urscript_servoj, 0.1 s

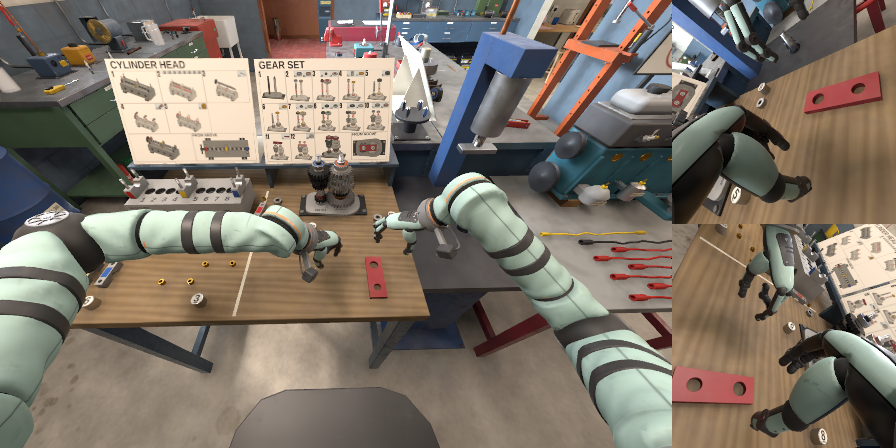R joints 38 43 -20 120 95 -102 29, 450 -142 125, 0 0 -100, 56 83 0, 57, tips 12 5 104, 17 74 106, 3 74 105. L joints 76 46 -77 116 67 -65 66, 443 8 77, 0 -1 -100, -68 73 0, 22, tips 13 -16 104, 13 -64 105, 5 -37 61. Torso joints 245. Base. Head -1 41. Camera 142 -3 548, 66 -2 -75, -2 -100 0
servoj([0.6678, 0.7494, -0.3448, 2.0912, 1.6498, -1.7740, 0.5123]) # right
rq_move(76) # right
set_thumb([0.012, 0.005, 0.104]) # right
set_index([0.017, 0.074, 0.106]) # right
set_middle([0.003, 0.074, 0.105]) # right
servoj([1.3199, 0.8047, -1.3364, 2.0197, 1.1614, -1.1312, 1.1560]) # left
rq_move(185) # left
set_thumb([0.013, -0.016, 0.104]) # left
set_index([0.013, -0.064, 0.105]) # left
set_middle([0.005, -0.037, 0.061]) # left
set_torso([0.245])
set_base([0.000, 0.000, 0.0000])
set_head([-0.0225, 0.7204])

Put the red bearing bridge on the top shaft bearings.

servoj([0.6538, 0.7219, -0.3577, 2.0409, 1.7011, -1.7560, 0.3306]) # right
rq_move(75) # right
servoj([1.3095, 0.8492, -1.3216, 2.0261, 1.1405, -1.2085, 1.3037]) # left
rq_move(178) # left
set_thumb([0.013, -0.013, 0.104]) # left
set_index([0.013, -0.066, 0.105]) # left
